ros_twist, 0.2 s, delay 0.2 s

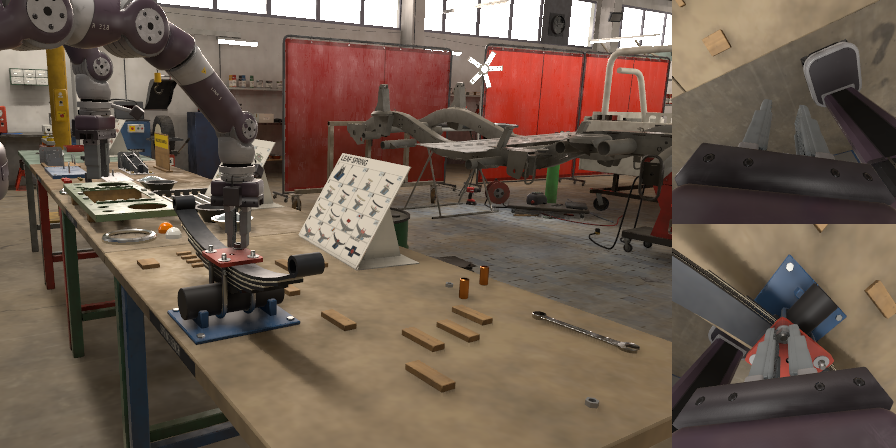R 548 11 150, 0 0 -100, 79 -61 0, 16. L 338 296 265, -1 0 -100, -55 -84 0, 32. Base. Camera 120 -1068 425, 51 84 -20, 86 -52 2

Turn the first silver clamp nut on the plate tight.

right_twist: {linear: {x: 0.000, y: 0.000, z: 0.000}, angular: {x: -0.01, y: 0.00, z: -0.03}}
right_gripper: {position: 0.031}
left_twist: {linear: {x: 0.000, y: 0.000, z: 0.000}, angular: {x: 0.00, y: 0.00, z: 0.00}}
left_gripper: {position: 0.032}
cmd_vel: {linear: {x: 0.000, y: 0.000}, angular: {z: 0.00}}
